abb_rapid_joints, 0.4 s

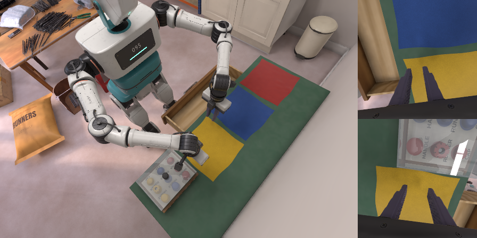R joints 90 19 -98 57 -78 78 -53, 597 -120 851, 0 15 -99, -100 1 0, 50. L joints 81 25 -83 81 -93 88 -35, 514 85 850, -3 -12 -99, 100 -1 -3, 27. Torso joints 316. Base. Camera 758 -288 1702, -38 26 -89, 72 69 -10
T_ROB_R: MoveAbsJ [90.2,19.4,-98.0,57.3,-78.4,78.2,-53.2], vmax, fine, tool0;
T_ROB_R: g_MoveTo 50.0;
T_ROB_L: MoveAbsJ [81.0,24.5,-82.6,80.9,-93.4,87.8,-34.7], vmax, fine, tool0;
T_ROB_L: g_MoveTo 26.8;
Set_torso [316.4];
Set_base [0.0,0.0,0.0];

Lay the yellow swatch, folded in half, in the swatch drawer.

T_ROB_L: MoveAbsJ [82.4,15.3,-81.9,59.6,-93.3,86.2,-47.1], vmax, fine, tool0;
Set_base [0.1,0.0,0.0];
